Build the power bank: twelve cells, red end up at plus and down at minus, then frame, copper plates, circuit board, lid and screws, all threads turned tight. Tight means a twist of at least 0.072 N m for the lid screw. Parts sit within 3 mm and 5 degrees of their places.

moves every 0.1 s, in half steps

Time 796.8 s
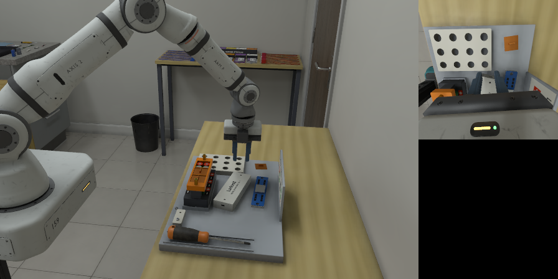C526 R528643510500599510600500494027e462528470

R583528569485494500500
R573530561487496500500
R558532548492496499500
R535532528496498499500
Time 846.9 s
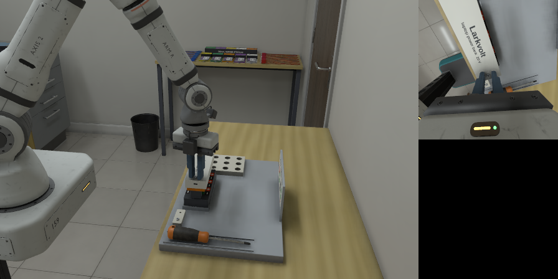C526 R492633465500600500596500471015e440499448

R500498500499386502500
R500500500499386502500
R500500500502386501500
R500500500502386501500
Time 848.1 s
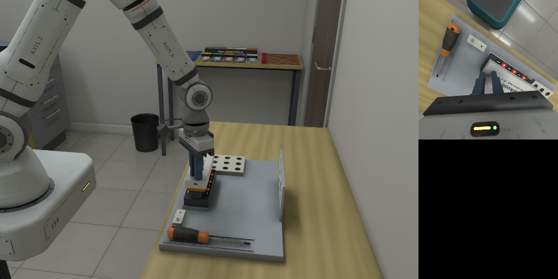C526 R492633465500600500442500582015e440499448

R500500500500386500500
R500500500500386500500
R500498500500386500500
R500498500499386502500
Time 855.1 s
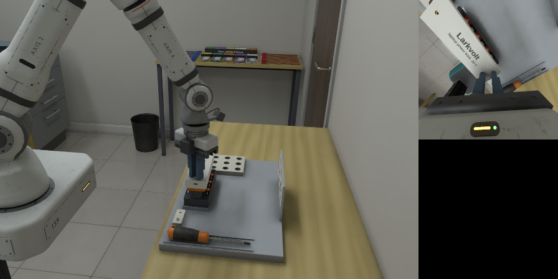C526 R492633465500600500583500445014e440500448

R498500499502394501500
R500500500502394501500
R500500500500394500500
R500498500500394500500
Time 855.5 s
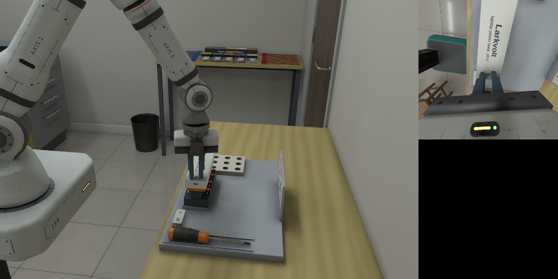C526 R492633465500600500598500518014e440500448

R500498500500394500500
R500500500500394500500
R500500500500394500500
R500500500502394501500
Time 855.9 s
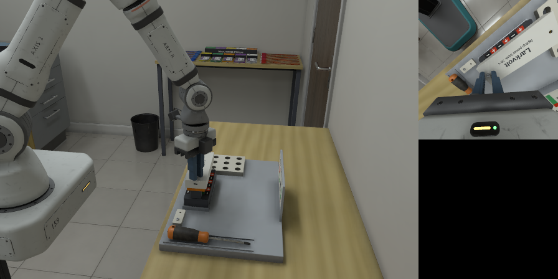C526 R492633465500600500558500581014e440500448

R500500500502394501500
R500500500500394500500
R500500500500394500500
R500498500500394500500
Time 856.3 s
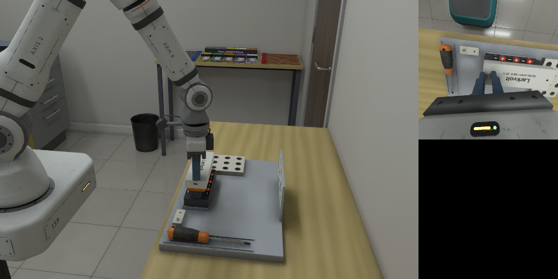C526 R492633465500600500485500599014e440500448

R500498500500394500500
R500498500500394500500
R500500500500394500500
R500500500500394500500
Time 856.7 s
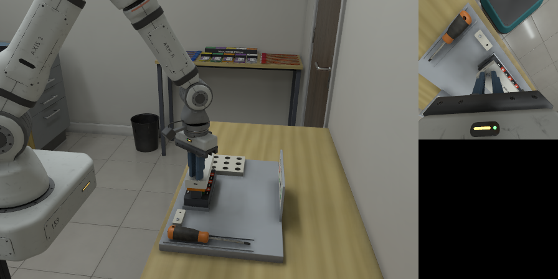C526 R492633465500600500420500560014e440500448

R498500499500408500500
R498500499500446500500
hold
R500500500500498500500
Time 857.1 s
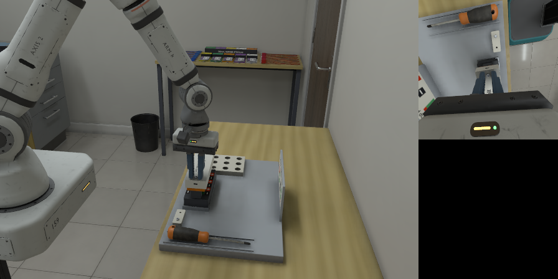C526 R492633465500600500402500521014e440500448

R500500500500500500492
hold
hold
hold
hold
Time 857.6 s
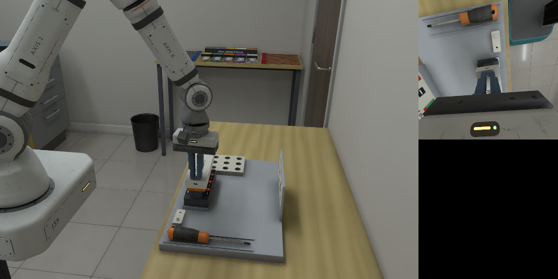C526 R492633465500600500402500521007e440500448

hold
R500498500500514500500
R500498500500552500500
R500498500500580500500
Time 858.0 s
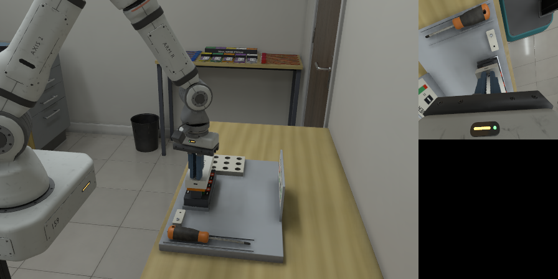C526 R492633465500600500410500544008e440500448

R500500500500474500500
hold
hold
hold
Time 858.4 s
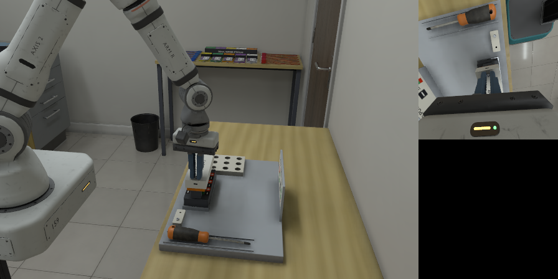C526 R492633465500600500403500525008e440500448

hold
R500500500500510500500
R500500500500522500500
R500500500500528500500
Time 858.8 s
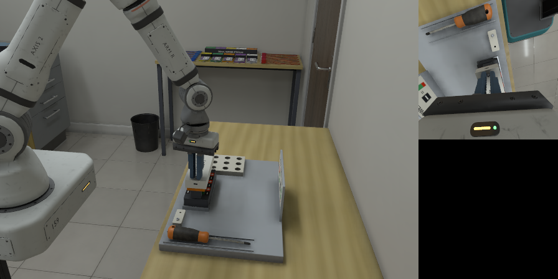C526 R492633465500600500406500534008e440500448

R500500500500528500500
R500500500500520500500
R500500500500514500500
R500500500500510500500
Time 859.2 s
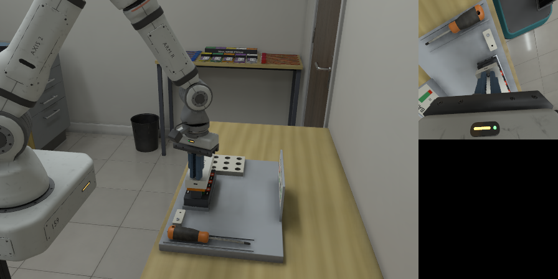C526 R492633465500600500412500547008e440500448

R500500500500510500500
R500500500500496500500
hold
hold
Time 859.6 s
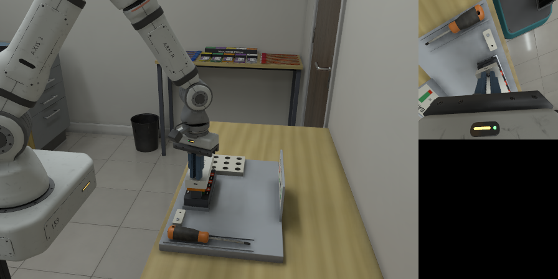C526 R492633465500600500411500546008e440500448

hold
hold
R500500500500518500500
R500500500500534500509
R500500500500526500500
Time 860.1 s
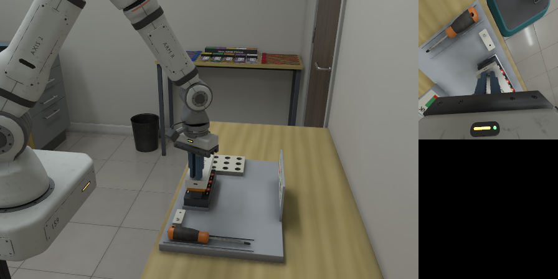C526 R492633465500600500419500558008e440500448

R500500500500510500500
hold
R498496499
R497484495
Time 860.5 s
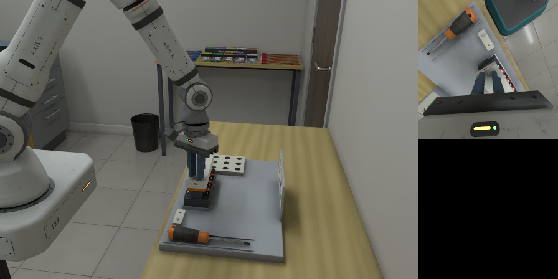C526 R492633465500600500420500559017e440500448

R492476487500496500500
R475492460500490500500
R458518434500484500500
R453546424500482500500
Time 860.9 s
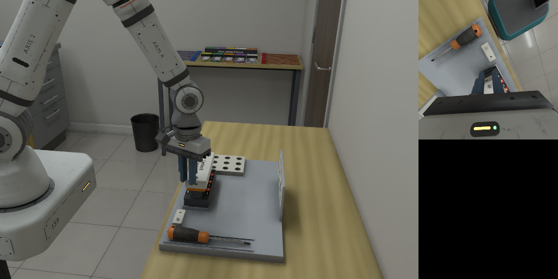C526 R486633455500600500415500553017e437497444

R457564431500484500500
R469572454500488500500
R483570475
R493554489
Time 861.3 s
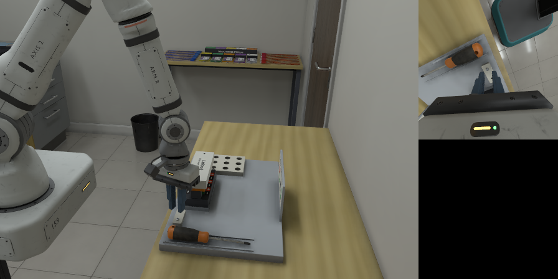C526 R480648446500600500412500547017e445502441

R497534497498498499500
R498514499
R500504500500500500500
hold
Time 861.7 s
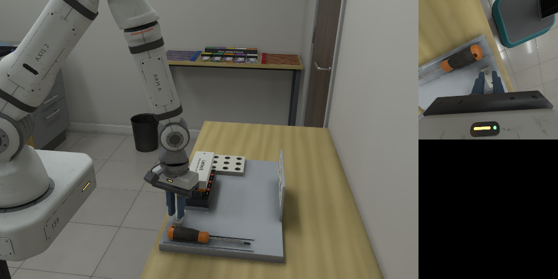C526 R480651446500600500411500546017e449505441

R500500500
hold
hold
hold
R502506501
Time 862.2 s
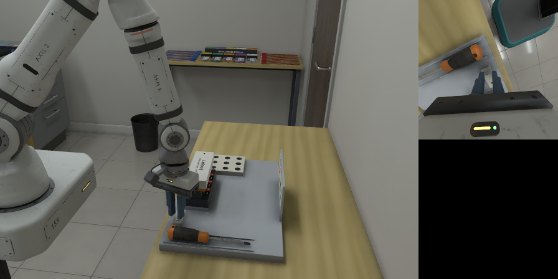C526 R480651446500600500411500546017e449505441

R503512499
R503514499
R501512498
R500506500
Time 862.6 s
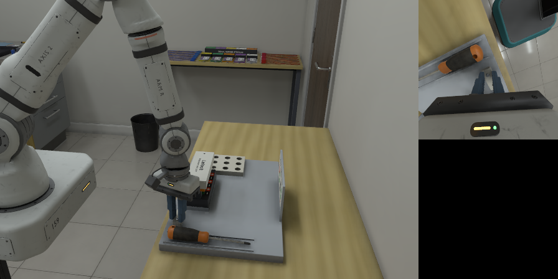C526 R480654446500600500411500546017e452507441

hold
R500500500500500500489
hold
hold
hold
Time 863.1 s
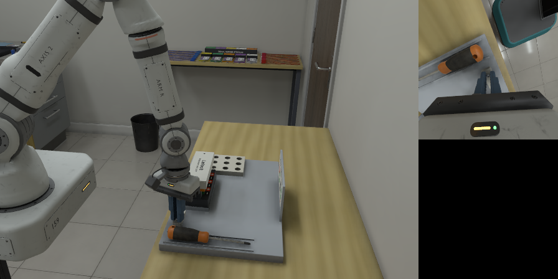C526 R480654446500600500411500546008e452507441

hold
hold
R500498500
R499486502
R501468503
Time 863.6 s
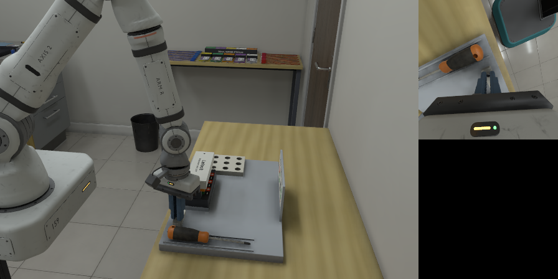C526 R480652446500600500411500546007e451506441

R503440509
R505418518
R509410537
R516416554
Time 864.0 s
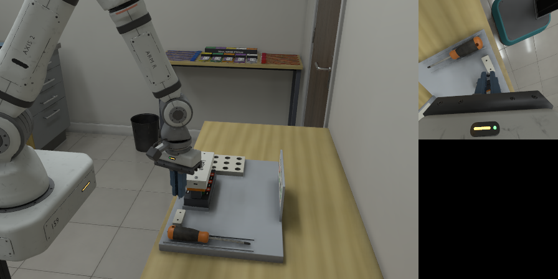C526 R482635452500600500411500546007e438497441

R523432573
R525450584
R529466593
R529478598
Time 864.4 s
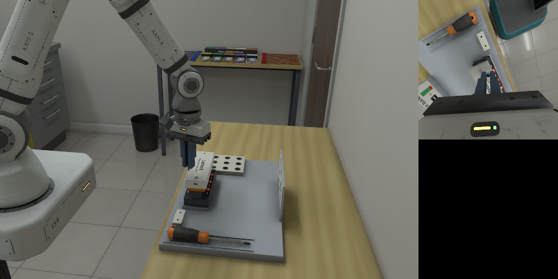C526 R487625470500600500411500546007e432495447

R531486600
R529488600
R529488600
R528490595
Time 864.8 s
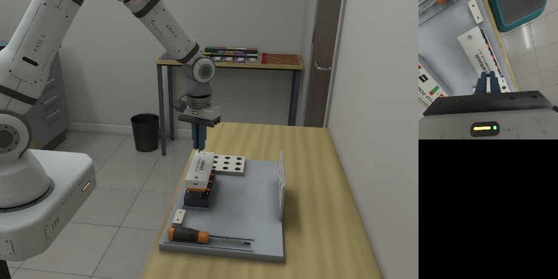C526 R494623491500600500411500546007e435499457

R524510577
R516528556
R509532530
R505524512
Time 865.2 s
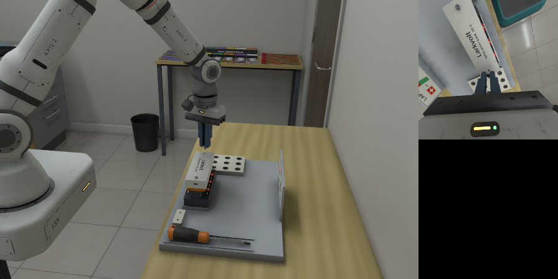C526 R497627501500600500411500546007e440505464

R500514500
hold
hold
hold
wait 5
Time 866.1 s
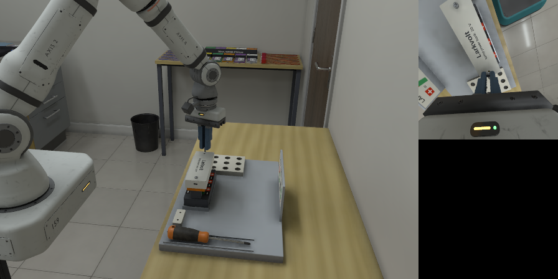C526 R497629501500600500411500546007e441506465

R500502500
R497504501
R497508501
R498508499
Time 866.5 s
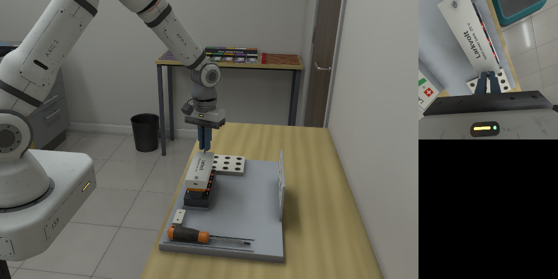C526 R497630501500600500411500546007e441506465

R498508499
R500506500
R500508500
R500508500
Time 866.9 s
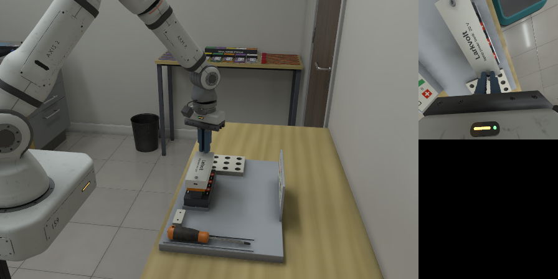C526 R497631501500600500411500546007e442507466

R500510500
R500508500
R500506500
R500500500
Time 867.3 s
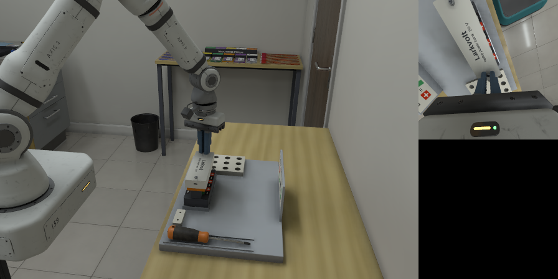C526 R496632501500600500411500546007e443507466

hold
hold
hold
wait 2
R500500500500542500500
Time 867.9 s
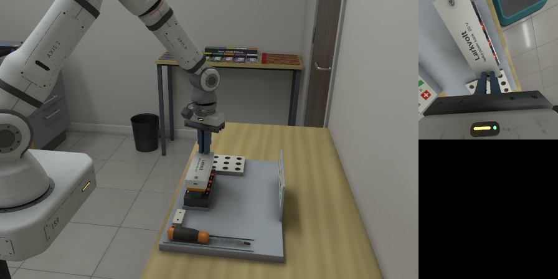C526 R496632501500600500412500548007e443507466

R500500500498584499500
R500500500498602499500
R502500501501604498500
R502500501501606498500
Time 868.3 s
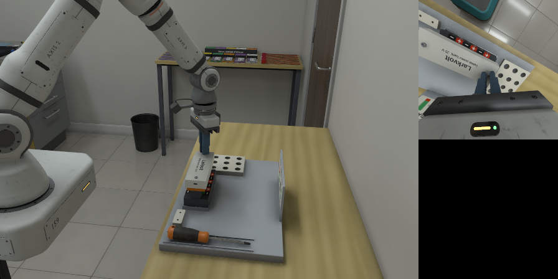C526 R496633501500600500468500595007e443507466

R502500501500604500500
R502500501500604500500
R502500501499604497500
R502500501499604497500
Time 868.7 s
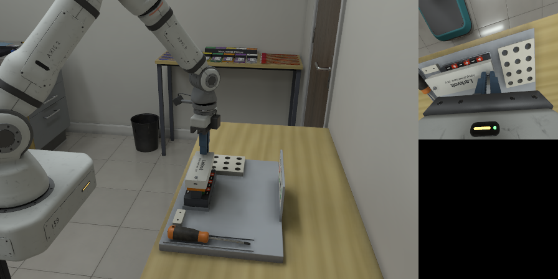C526 R496633501500600500542500591007e443507466

R502500501500600500500
R502500501500578500500
R500500500501552498500
R500500500501536498500
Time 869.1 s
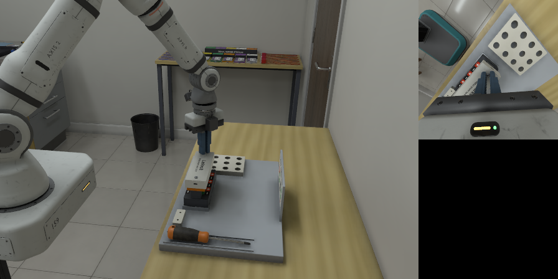C526 R496633501500600500581500559007e443507466

R500500500500534500500
R500500500500534500500
R500500500500538500500
R500500500500562500500
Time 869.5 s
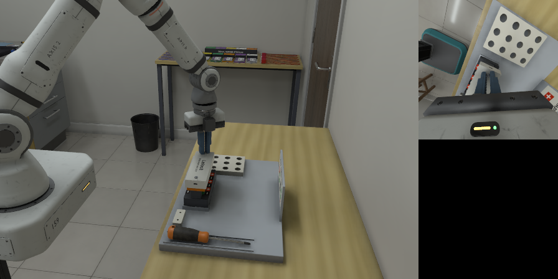C526 R497633501500600500594500534007e443507466

R500500500500588500500
R500500500500602500500
R500500500498604499500
R500500500498604499500
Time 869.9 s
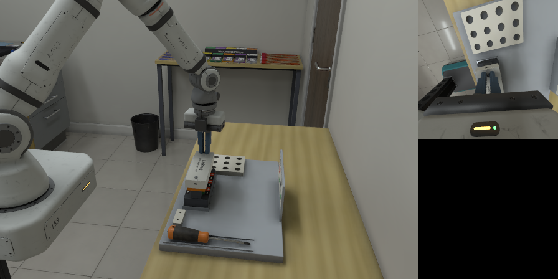C526 R497633501500600500593500463007e443507466

R500500500500598500500
R500500500501564498500
hold
hold
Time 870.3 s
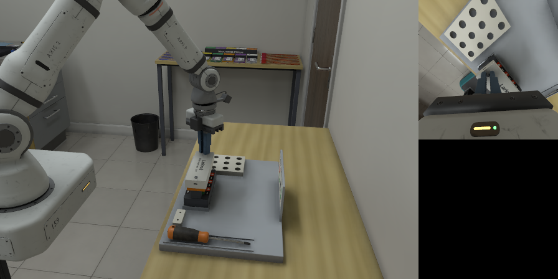C526 R497633501500600500573500432007e443507466

hold
R500500500500500500507
hold
hold
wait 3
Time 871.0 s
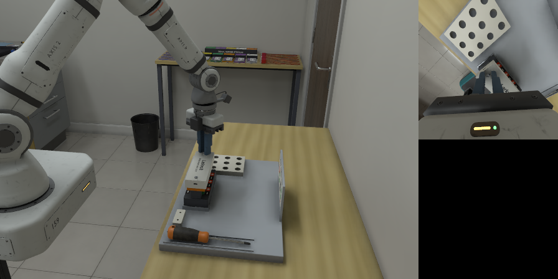C526 R497633501500600500573500431014e443507466

R500500500500474500500
R500500500500430500500
R500498500500400500500
R500498500500388500500
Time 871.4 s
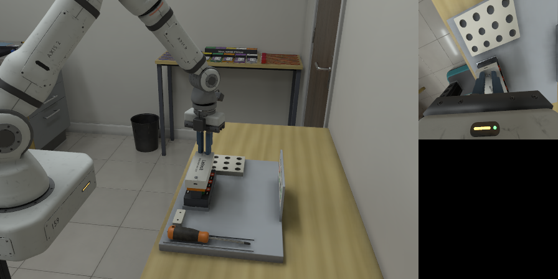C526 R497633501500600500595500467014e443507466

R500500500499386502500
R500500500499386502500
R500500500500386500500
R498500499502386501500
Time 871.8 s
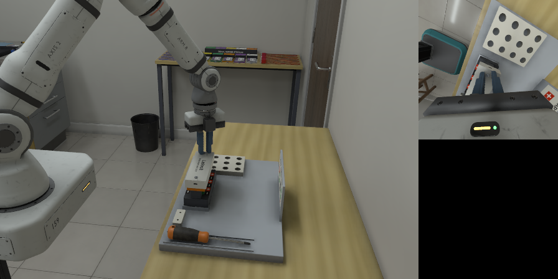C526 R497633501500600500588500547014e443507466

R498500499500386500500
R500500500500386500500
R500498500500386500500
R500498500499386502500
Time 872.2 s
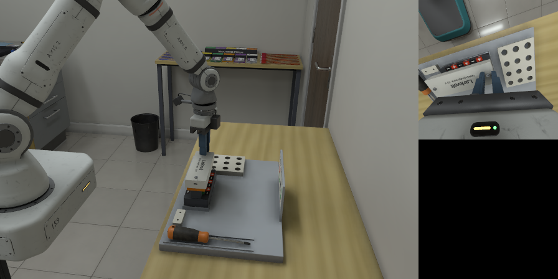C526 R497633501500600500525500597014e443507466

R500500500499386502500
R500500500500386500500
R500500500500386500500
R500498500500386500500
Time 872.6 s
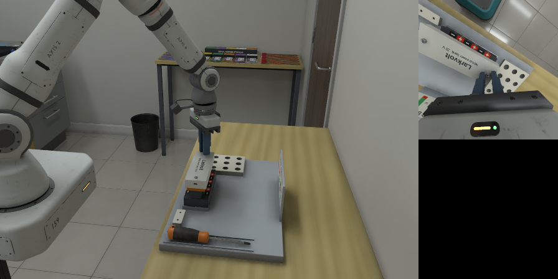C526 R497633501500600500445500584014e443507466

R500500500500386500500
R500500500500386500500
R498500499499386502500
R500500500499386502500
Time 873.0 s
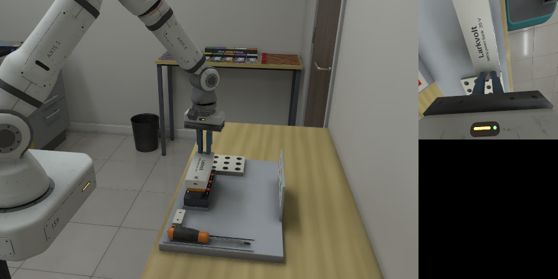C526 R497633501500600500401500516014e443507466

R500500500500386500500
R500500500500386500500
R500498500500386500500
R500500500500386500500
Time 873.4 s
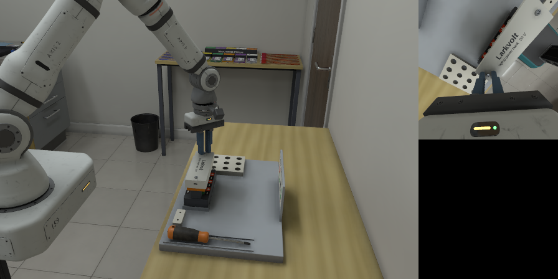C526 R497633501500600500421500438014e443507466

R500500500502386501500
R498500499502386501500
R500498500500386500500
R500498500500386500500
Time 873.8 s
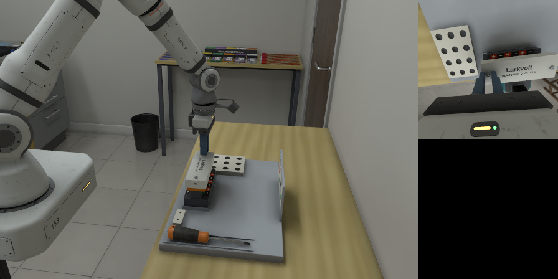C526 R497633501500600500492500400014e443507466

R500500500500410500500
R500500500500454500500
hold
hold
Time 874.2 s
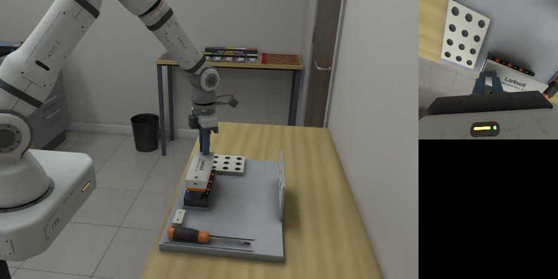C526 R497633501500600500533500406014e443507466

R500500500500502500492
hold
hold
hold
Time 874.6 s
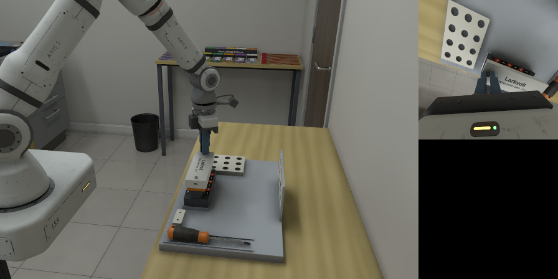C526 R497633501500600500532500405008e443507466

R500500500500524500500
R500500500500568500497
R500500500500602500500
R500500500500612500500
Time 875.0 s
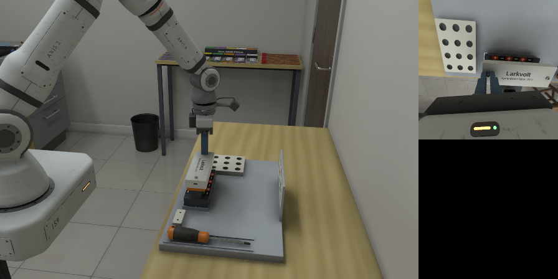C526 R497633501500600500491500400008e443507466

R500500500500614500500
R500500500500614500500
R500500500500614500500
R500500500498614499500
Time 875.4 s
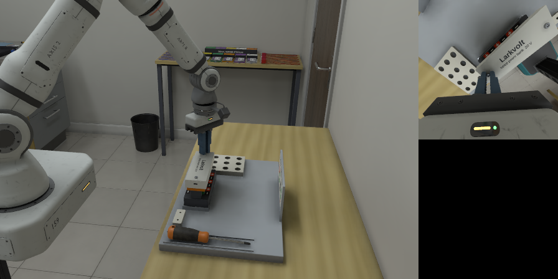C526 R497633501500600500421500439008e443507466

R500500500498614499500
R500500500500614500500
R500500500501614498500
R500500500501614498500
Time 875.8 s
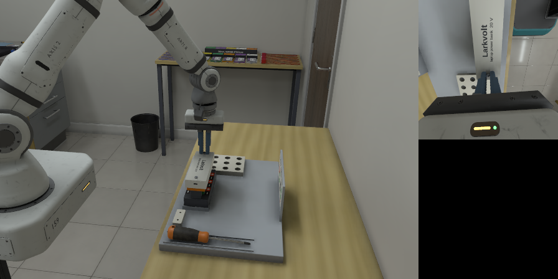C526 R497633501500600500402500517008e443507466

R500500500500614500500
R500500500500614500500
R500500500500614500500
R500500500500614500500
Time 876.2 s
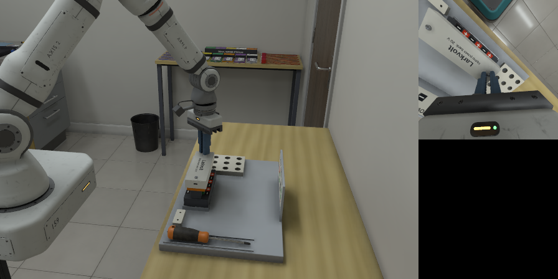C526 R496633501500600500446500584008e443507466

R500500500498614499500
R500500500498614499500
R500500500500614500500
R500500500500612500500
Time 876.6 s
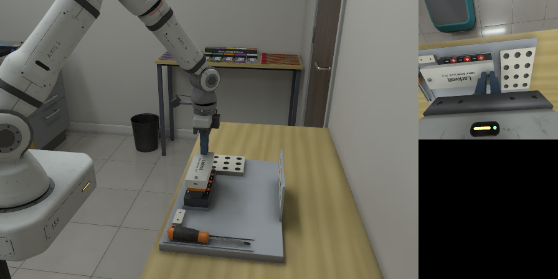C526 R496633501500600500526500597008e443507466

R500500500500596500500
R500500500500568500500
R500500500498548499500
R500500500498538499500
